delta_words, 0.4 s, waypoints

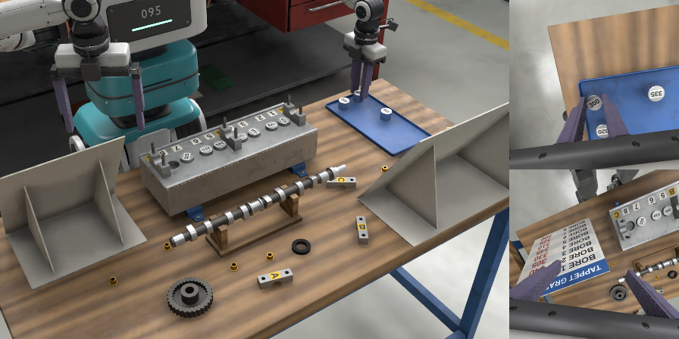R -296 700 1025, 0 100 0, 100 0 5, 128. L 308 961 1574, 0 100 0, 54 0 -84, 30. Base. Camera 995, 0 62 78, 100 0 0

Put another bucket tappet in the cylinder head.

R left 4 near 3 cw 3 L up 9 tipaway 0 close 30 B500500500
